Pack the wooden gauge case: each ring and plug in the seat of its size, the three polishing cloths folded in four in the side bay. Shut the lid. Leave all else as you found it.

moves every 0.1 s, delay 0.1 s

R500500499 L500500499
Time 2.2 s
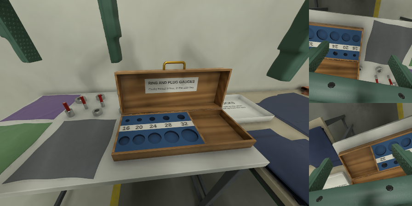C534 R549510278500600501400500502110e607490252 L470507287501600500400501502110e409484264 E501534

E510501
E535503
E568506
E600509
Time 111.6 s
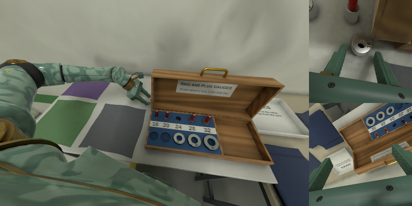C552 R565498261504599512408499539110e605479208 L490615347566574491486501401050e397550315 E523552

L506501499
L505500499
L505500499
L506500499
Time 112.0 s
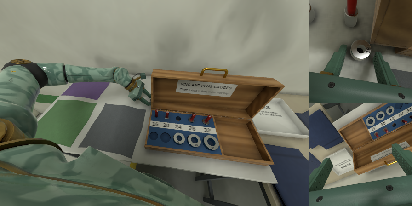C552 R565498261504599512408499539110e605479208 L492616347566574491486501401050e398550316 E523552

L506500499
L505500499
L504500499
hold
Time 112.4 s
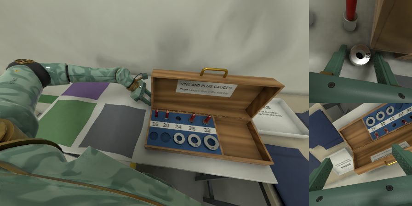C552 R565498261504599512408499539110e605479208 L495616346566574491486501401050e400550317 E523552

hold
hold
L500500500500500500460
L500500500500500500460
L500499499500500500460
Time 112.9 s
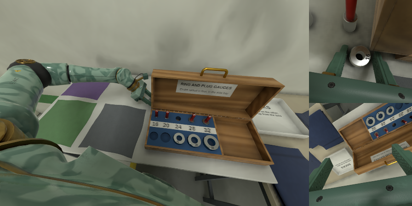C552 R565498261504599512408499539110e605479208 L495616346566574491486501401035e400550317 E523552

L500499499500500500490
L500499500500500500490
L500499500500500500490
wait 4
L492498501
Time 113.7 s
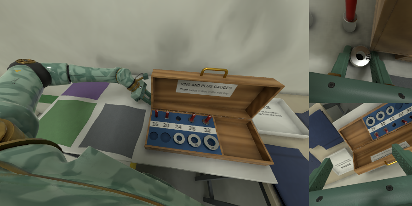C552 R565498261504599512408499539110e605479208 L495616346566574491486500401036e400550317 E523552

L484495501
L476489497500502500500
L472484491500504500500
L471479485499505500500
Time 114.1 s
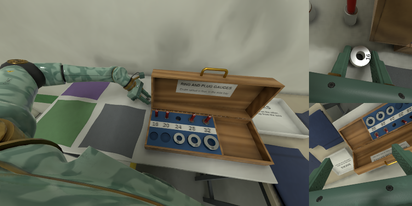C552 R565498261504599512408499539110e605479208 L487613346566575490484501401036e393548312 E523552

L474476478499507500500
L480477471499509500500
L487479465499510500500
L494483460499510500500
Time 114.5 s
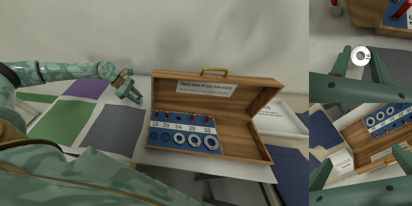C552 R565498261504599512408499539110e605479208 L478604336565574483474500403036e384543305 E523552

L499486458500510499500
L503488457500510499500
L505489457499510500500
L510491458499509500500
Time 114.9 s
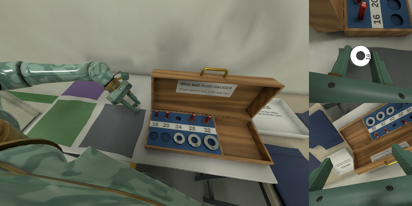C552 R565498261504599512408499539110e605479208 L477599318562574474461501408036e380542300 E523552

L515494461499507500500
L522498463e509500512
L526501467500502500500e516501518
L529502470
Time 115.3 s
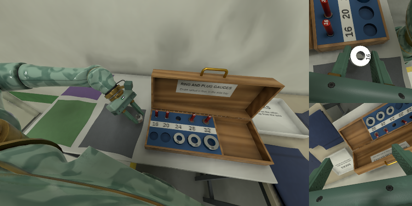C552 R565498261504599512408499539110e605479208 L485597302559574469453500411036e384542305 E523552

L528504474
L523508479
L517512485
L511513491500500499500
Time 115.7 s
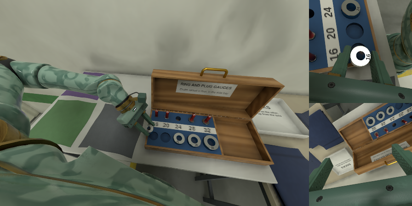C552 R565498261504599512408499539110e605479208 L496600292559575469453500412036e394546313 E523552

L506511495
L502506498
hold
L500500500
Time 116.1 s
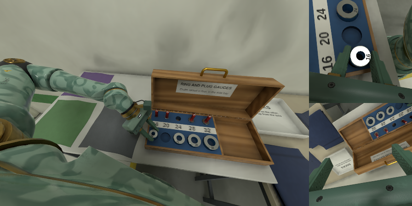C552 R565498261504599512408499539110e605479208 L498604290559574469453501412036e395549314 E523552

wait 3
L500500501
L500500502
L500500502
L500501501
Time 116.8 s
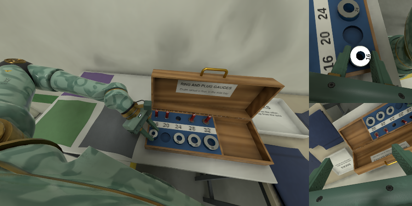C552 R565498261504599512408499539110e605479208 L498605291559574469453500412036e396549314 E523552

L500502500
L500503499
L500503500
L500503500
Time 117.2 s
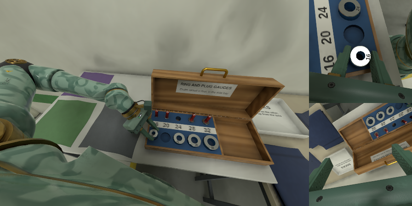C552 R565498261504599512408499539110e605479208 L499606291559574469453500412036e396549315 E523552

L500503500
L500503499
L500503499
L500503500
